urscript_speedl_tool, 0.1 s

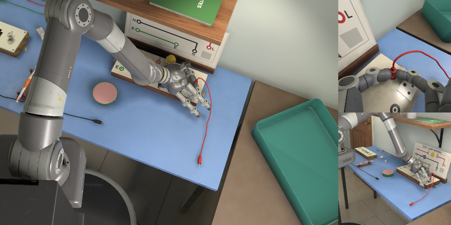R 257 1347 754, 78 59 19, 25 -2 -97, 6, tips 0 -19 157, 30 126 155, 0 11 159, -30 126 155. Base. Camera 1410, 10 90 42, 99 -11 0

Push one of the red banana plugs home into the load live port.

speedl(in_tool([0.000, 0.000, 0.000, 0.00, 0.00, 0.00]), a=5)
rq_move(255)
set_thumb([0.000, 0.000, 0.000])
set_index([0.000, 0.000, 0.000])
set_middle([0.000, 0.000, 0.000])
set_ring([0.000, 0.000, 0.000])
set_base([0.000, 0.000, 0.00])
